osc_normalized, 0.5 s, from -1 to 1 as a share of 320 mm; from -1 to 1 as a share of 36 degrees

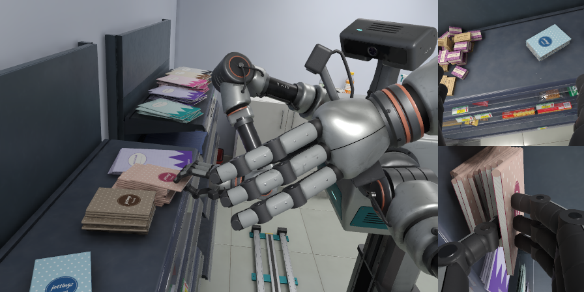R 527 -4 1174, 96 -23 -17, 17 -4 98, 2, tips 0 -11 145, 23 8 146, 0 8 146, -23 9 146. L 402 508 1476, 85 -4 -53, -18 -96 -22, 126, tips 0 76 145, 23 -74 147, 0 -74 147, -23 -74 147. Base. Camera 437 849 1655, 0 -92 -40, -100 -4 9

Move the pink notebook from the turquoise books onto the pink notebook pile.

[0.000, 0.001, -0.002, 0.000, 0.000, 0.000, 0.80, 0.000, -0.060, 0.014, 0.000, 0.056, 0.014, 0.000, 0.051, 0.013, 0.000, 0.055, 0.015, 0.000, 0.000, 0.000, 0.000, 0.000, 0.000, -1.00, 0.000, 0.000, 0.000, 0.000, 0.000, 0.000, 0.000, 0.000, 0.000, 0.000, 0.000, 0.000, 0.000, 0.000, 0.000]
